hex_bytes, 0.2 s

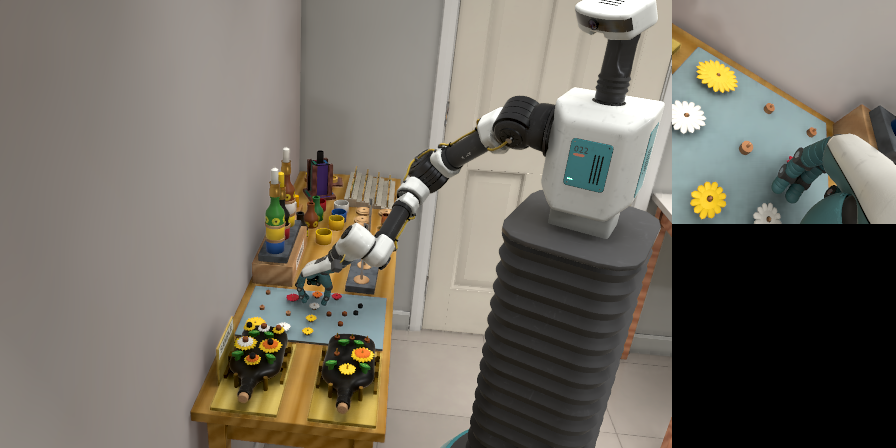R -24 945 1436, 0 100 0, -95 0 32, 37, tips 15 20 124, 23 73 126, 6 73 125, -10 40 66, -21 39 60. Base. Camera 977, 2 45 89, 100 -4 0

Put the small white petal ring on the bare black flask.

8017FE8098008008009CF800800800800800800800800800800800800800800800800800800
